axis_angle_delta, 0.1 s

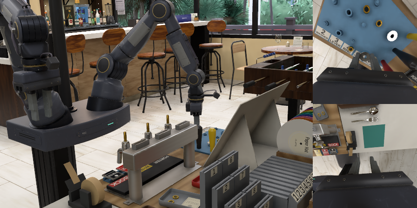R 431 -411 312, 0 0 -100, 0 -100 0, 30. L 411 353 54, 1 0 -100, 51 -86 0, 31. Base. Camera 1292 -952 579, -63 74 -25, 77 64 -4

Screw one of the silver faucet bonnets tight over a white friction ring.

right position: 0.0 0.0 0.0
left position: 0.3 -2.3 5.1; rotation: 0.00 0.01 1.00 6.0; gripper: 0.0
